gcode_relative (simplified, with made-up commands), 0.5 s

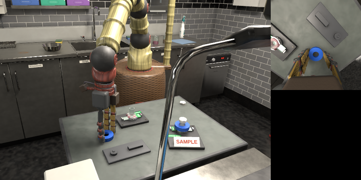R 727 -165 24, 0 0 -100, 94 -35 0, 55. Base. Camera 1378 -98 486, -91 5 -41, 4 100 3

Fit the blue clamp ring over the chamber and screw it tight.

G91 G1 X0.3 Y-0.2 Z9.2 A0.0 B0.0 C0.0 S47.0
